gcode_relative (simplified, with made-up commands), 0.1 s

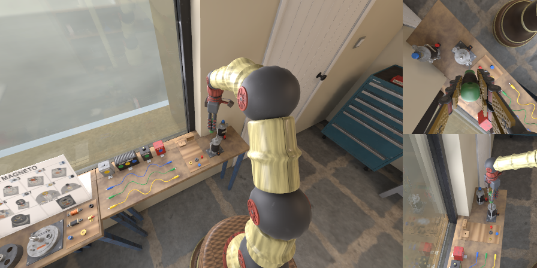R 643 -42 302, -1 0 -100, -87 49 0, 31. Camera 54 172 952, 63 -16 -76, -24 -97 0

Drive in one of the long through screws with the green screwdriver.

G91 G1 X0.7 Y-0.5 Z-0.2 A0.0 B0.0 C11.2 S18.2
